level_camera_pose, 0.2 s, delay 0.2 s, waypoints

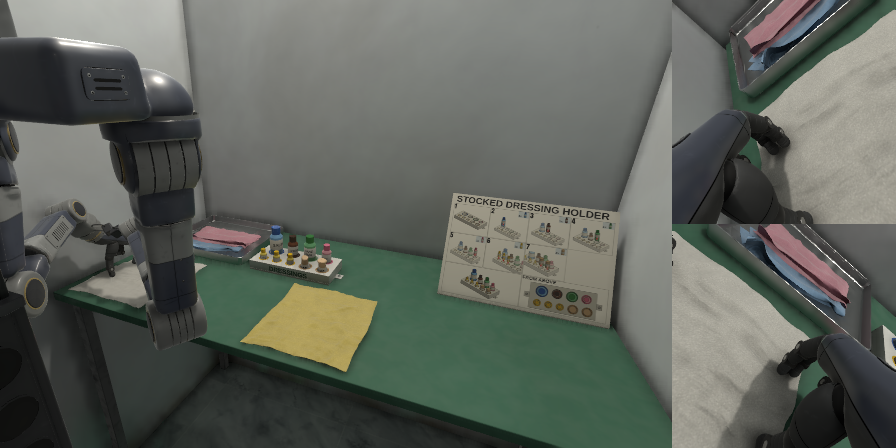R -452 525 884, -6 100 3, 26 -1 96, 66, tips 15 6 125, 23 84 125, 7 91 125, -10 40 66, -22 39 59. L -636 526 951, 0 100 1, -33 1 -94, 70, tips 15 -4 125, 23 -89 126, 6 -89 125, -10 -40 61, -21 -40 56. Base. Camera 541, 1 36 93, 100 -3 0
R387631471494600503526499596066t500500500i500500500m500500500r500500500l500500500 L341632488500600501467501406070t500500500i500500500m500500500r500500500l500500500 B500500500

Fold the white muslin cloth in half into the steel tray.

R387632471494600503526499596044t500510500i500491500m499504500l500500499 L341632488500600502467502406053t501488500i500505500m500505500r500500497l500499497
